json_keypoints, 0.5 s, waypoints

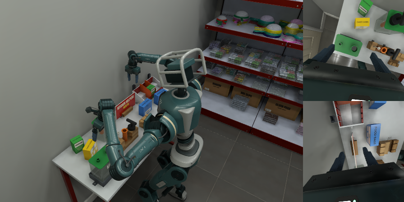R 504 -249 265, 0 0 -100, -100 1 0, 56. L 324 361 323, 26 0 -97, 1 -100 0, 110. Base. Camera -284 990 1170, 36 -71 -60, -88 -47 3
{"right": {"points": [503.8, -249.3, 385.3, 542.0, -249.4, 265.3, 466.0, -248.8, 265.2]}, "left": {"points": [293.2, 360.2, 438.8, 324.8, 295.7, 322.7, 323.0, 425.7, 322.9]}, "base": [0.0, 0.0, 0.000]}

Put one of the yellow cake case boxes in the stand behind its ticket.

{"right": {"points": [503.7, -248.8, 385.5, 541.9, -248.9, 265.6, 465.9, -248.3, 265.5]}, "left": {"points": [293.1, 360.7, 438.6, 324.7, 296.2, 322.6, 322.9, 426.2, 322.6]}, "base": [8.2, 85.7, 0.054]}
